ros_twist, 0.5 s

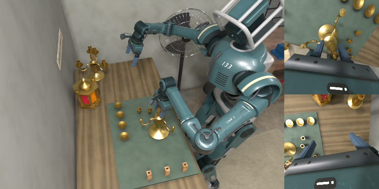R 496 -338 282, 33 -8 -94, 9 -99 11, 110. L 423 36 189, 14 -8 -99, 15 -98 10, 47. Base. Camera 652 745 1081, -14 -69 -72, -97 23 -3

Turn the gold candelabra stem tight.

right_twist: {linear: {x: 0.000, y: 0.000, z: 0.000}, angular: {x: 0.00, y: 0.00, z: 0.00}}
right_gripper: {position: 0.110}
left_twist: {linear: {x: -0.003, y: 0.001, z: -0.001}, angular: {x: -0.03, y: 0.29, z: 1.76}}
left_gripper: {position: 0.039}
cmd_vel: {linear: {x: 0.000, y: 0.000}, angular: {z: 0.000}}
